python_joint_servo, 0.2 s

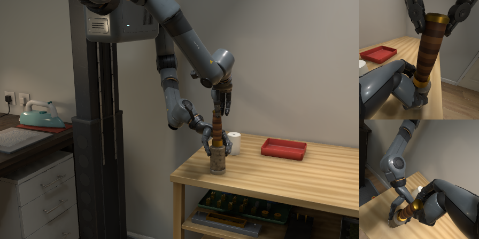R joints 89 40 -127 86 -9 32 68, 471 -8 233, 1 1 -100, -33 94 0, 18, tips 15 28 123, 25 65 125, 6 59 124, -13 54 121. L joints -2 12 -53 72 -62 -40 153, 474 -8 82, 45 -54 -71, -76 -64 0, 46, tips 16 -16 123, 26 -76 124, 6 -80 124, -15 -74 121. Torso joints 912. Base. Camera 1064 -1260 601, -50 82 -28, 86 52 0
right.servo_j([1.546, 0.695, -2.217, 1.503, -0.154, 0.559, 1.182])
right.gripper.move(0.018)
right.move_thumb(0.015, 0.028, 0.123)
right.move_index(0.025, 0.065, 0.125)
right.move_middle(0.006, 0.059, 0.124)
right.move_ring(-0.013, 0.054, 0.121)
left.servo_j([-0.029, 0.213, -0.927, 1.260, -1.075, -0.705, 2.668])
left.gripper.move(0.046)
left.move_thumb(0.016, -0.016, 0.123)
left.move_index(0.026, -0.076, 0.124)
left.move_middle(0.006, -0.080, 0.124)
left.move_ring(-0.015, -0.074, 0.121)
torso.move(0.912)
base.move(0.000, 0.000, 0.000)

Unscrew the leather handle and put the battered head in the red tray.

right.servo_j([1.552, 0.529, -2.229, 1.249, -0.241, 0.935, 0.960])
right.gripper.move(0.003)
right.move_thumb(0.023, 0.069, 0.103)
right.move_index(0.022, 0.034, 0.112)
right.move_middle(0.006, 0.044, 0.117)
left.servo_j([-0.025, 0.214, -0.923, 1.254, -1.067, -0.697, 2.670])
left.gripper.move(0.031)
left.move_thumb(0.023, -0.063, 0.105)
left.move_index(0.025, -0.051, 0.118)
left.move_middle(0.006, -0.065, 0.120)
left.move_ring(-0.016, -0.068, 0.120)
